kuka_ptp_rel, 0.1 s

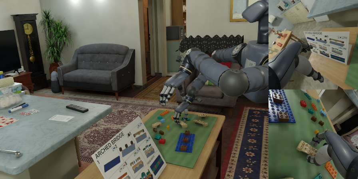R joints 44 79 -94 98 69 -4 1, 428 -392 37, 4 3 -100, 88 47 5, 39, tips 15 19 124, 23 74 125, 7 73 125, -10 40 66, -22 39 60. L joints 95 41 -81 118 61 -105 95, 532 162 395, 0 0 -100, -91 -42 0, 96, tips 15 12 123, 21 -106 124, 4 -106 125, -13 -107 122, -28 -104 102. Torso joints 728. Base. Camera 628 1285 792, 7 -96 -29, -100 -5 -6

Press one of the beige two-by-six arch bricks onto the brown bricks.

R: PTP_REL {A1 -0.06, A2 -0.11, A3 -0.17, A4 -0.21, A5 0.21, A6 0.26, A7 -0.25}
R: GRIP(32.7)
R: SET_thumb({thumb_x 0.1, thumb_y 2.2, thumb_z 0.0})
R: SET_index({index_x 0.0, index_y -2.3, index_z 0.0})
R: SET_middle({middle_x 0.5, middle_y -1.2, middle_z 0.0})
